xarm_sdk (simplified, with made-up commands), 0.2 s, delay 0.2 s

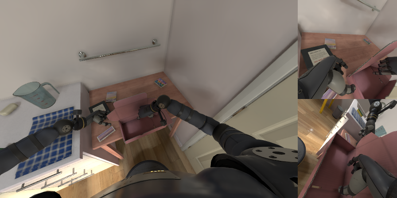R 438 -43 82, 20 -3 -98, 3 100 -3, 47, tips 15 4 124, 15 89 125, 6 44 75, -10 40 66, -21 39 60. L 443 177 125, -15 -78 -60, -98 1 22, 36, tips 15 -11 124, 15 -82 125, 6 -44 75, -10 -41 66, -21 -39 59. Base. Head -10 52. Camera 124 -13 691, 61 -11 -79, -17 -98 0
right.set_servo_cartesian([438.1, -43.4, 81.7, -178.4, 11.6, 178.5])
right.set_gripper_position(420)
right.move_thumb(14.9, 4.0, 124.2)
right.move_index(15.2, 89.1, 125.5)
right.move_middle(6.2, 43.7, 74.8)
right.move_ring(-10.0, 40.1, 66.0)
right.move_little(-21.0, 39.0, 59.6)
left.set_servo_cartesian([443.3, 176.6, 125.2, 159.9, -50.1, -75.2])
left.set_gripper_position(323)
left.move_thumb(15.1, -11.4, 124.5)
left.move_index(14.8, -82.2, 125.3)
left.move_middle(6.1, -43.6, 74.6)
left.move_ring(-9.9, -40.5, 66.3)
left.move_little(-21.1, -39.3, 59.3)
base.move(0.0, 0.0, 0.0)
head.move(-10.1, 51.9)

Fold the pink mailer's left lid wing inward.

right.set_servo_cartesian([438.3, -25.6, 22.9, -180.0, 13.9, 183.1])
right.set_gripper_position(421)
right.move_thumb(14.7, 3.9, 124.2)
right.move_index(15.3, 89.0, 125.3)
right.move_middle(6.2, 44.0, 74.9)
right.move_ring(-10.0, 40.0, 66.1)
right.move_little(-21.3, 38.9, 59.5)
left.set_servo_cartesian([443.3, 176.9, 125.4, 159.9, -50.1, -75.2])
left.move_thumb(15.2, -11.5, 124.5)
left.move_index(15.1, -81.9, 124.9)
left.move_middle(6.1, -43.9, 75.2)
left.move_little(-20.7, -39.3, 59.5)
